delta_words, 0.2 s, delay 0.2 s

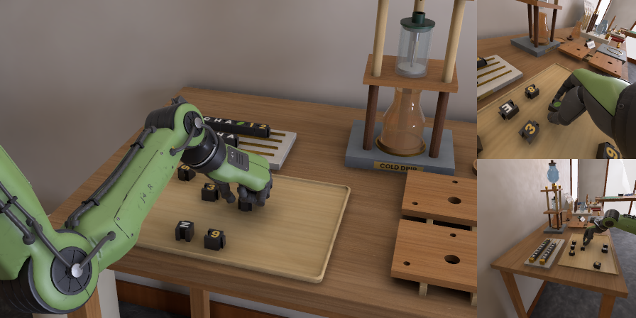R 10 572 892, 0 93 38, 100 0 1, 20, tips 15 23 124, 15 71 125, 6 44 74, -10 40 66. Base. Camera 596, 0 49 87, 100 0 0

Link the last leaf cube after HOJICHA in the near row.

R right 0 tipaway 5 cw 2 open 2t500499501i500502500m500500500r500500501 B500500500
